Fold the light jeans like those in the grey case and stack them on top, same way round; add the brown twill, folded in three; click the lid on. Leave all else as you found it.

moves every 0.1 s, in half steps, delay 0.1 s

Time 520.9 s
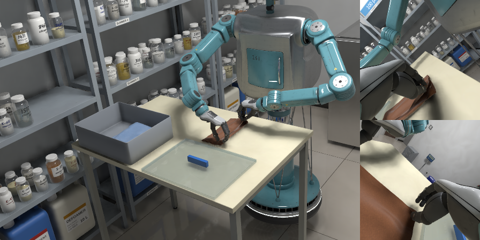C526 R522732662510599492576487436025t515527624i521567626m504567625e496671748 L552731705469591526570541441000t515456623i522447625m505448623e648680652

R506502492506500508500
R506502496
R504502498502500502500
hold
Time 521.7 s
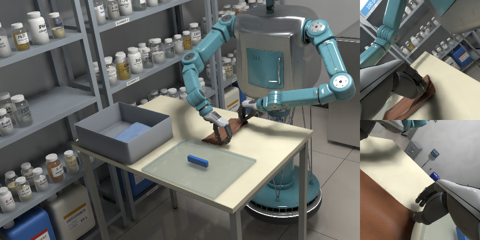C526 R523733661505600496576493436025t515527624i521567626m504567625e498669745 L553732705469591526570541441000t515456623i522447625m505448623e648680652

R500496500502500502500 L502498500490500490500t502504501i500498500m499495502
R500494500t500498500i500501500m500502500 L502494500486500484500t503507502i503497500m500494502
R500490502502498502500 L500492500482500478500t503515502i502490500m501489502
R500490504502500502500t500498500i500502500m500502500 L498490500480500476500t502509501i502495500m500496501
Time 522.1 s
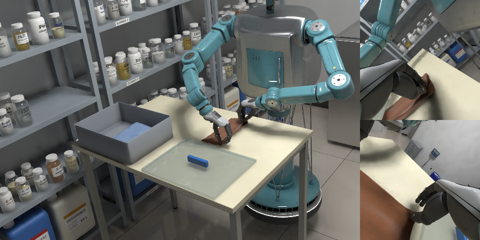C526 R523732661504600496576494436027t515526625i521568626m504568625e497669745 L553731705476595520573531439000t514459623i520445625m504444625e645678650

R500488504502500504500 L496488498482500478500t501508500i501493500m500494500
R502488504502500504500t500498500i500502500m500502500 L496486496486500484500t500501500i500499500m500499500
R502488504502500504500 L496484496490500488500t499506500i499494500m500493500
R500490506504500502500t500498500i500502500 L494486494492500492500t499502500i499498500m500498500
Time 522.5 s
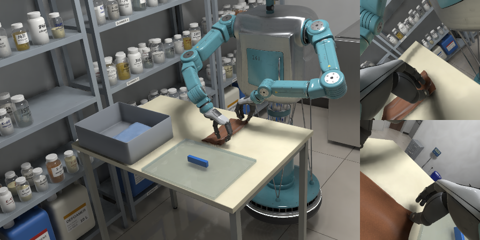C526 R523730662502600498577497436031t515524625i521569626m504570625e496667745 L553729704491599508576512436017t516469624i522437625m504437625e637675649

R502490508504500502500 L490488494494500494500t500507500i500493500m500493500
R502492510502500502500m500501500 L490492492494500494500t500501500i500498500m500499500
R502492510502500502500 L488494492496500494500t500505500i500495500m500495500
R502492510502500502500t500499500i500501500 L488496492498500496500
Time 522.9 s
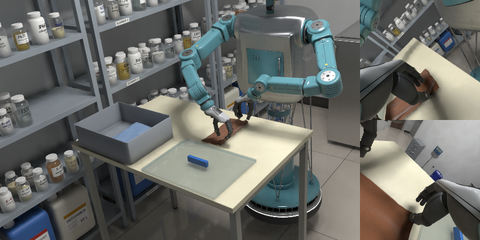C526 R523728664500600500577500436034t515522625i521571626m504571625e494664746 L552727702497600502576504436027t515474625i521432625m504432626e632672648

R502494510 L488496490498500498500
R502496510 L490498492
R504498508 L492498494i500499500
R502498506502500502500 L494500494
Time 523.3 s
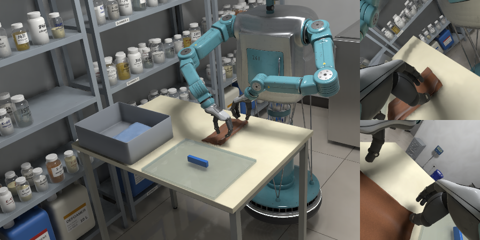C526 R524726666499600501577501436035t515522624i521572626m504572625e493664747 L550726700498600501576502436033t515477624i521429625m504429626e630671648

R502500504 L496500496
R500500504 L496500498
R500500502 L498500500
hold
